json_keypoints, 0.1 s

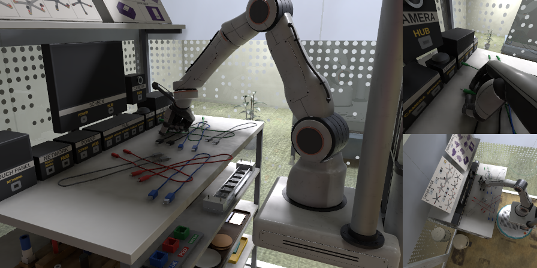R 698 -274 -1, 49 7 -87, 13 -99 -1, 7, tips 24 46 154, 25 88 157, 9 62 105, -14 57 93, -30 56 85. Base. Camera 2 884 415, 39 -87 -30, -91 -41 -1
{"arm": {"points": [638.9, -282.4, 102.7, 696.1, -260.5, -1.4, 699.7, -287.7, -1.6], "thumb": [24.1, 46.1, 154.3], "index": [25.0, 87.7, 156.5], "middle": [9.2, 61.9, 104.9], "ring": [-14.0, 56.7, 93.4], "little": [-30.0, 55.7, 84.7]}, "base": [0.0, 0.0, 0.000]}

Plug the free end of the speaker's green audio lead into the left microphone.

{"arm": {"points": [637.9, -281.6, 99.8, 695.2, -259.9, -4.3, 698.6, -286.9, -4.5], "thumb": [23.7, 46.2, 154.4], "index": [24.9, 87.7, 156.8], "middle": [9.2, 61.6, 104.6], "ring": [-14.1, 56.9, 93.0], "little": [-30.5, 55.8, 84.4]}}
